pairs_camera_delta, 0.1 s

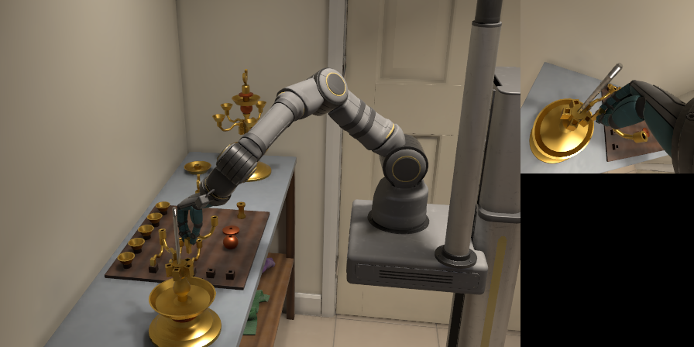R -148 135 1248, -8 95 29, -74 -26 62, 5, tips 12 31 105, 17 49 106, 3 48 105. Base. Camera 857, -2 -91 -42

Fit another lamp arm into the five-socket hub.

position x=-3 y=+4 z=-1 rotation rx=+0.3 ry=-0.2 rz=+0.4 grip=-5 thumb thumb_x=+2 thumb_y=+21 thumb_z=-9 index index_x=+0 index_y=-15 index_z=-6 middle middle_x=+0 middle_y=-7 middle_z=-3 | base forward=+0 left=+0 turn_left=+0.0
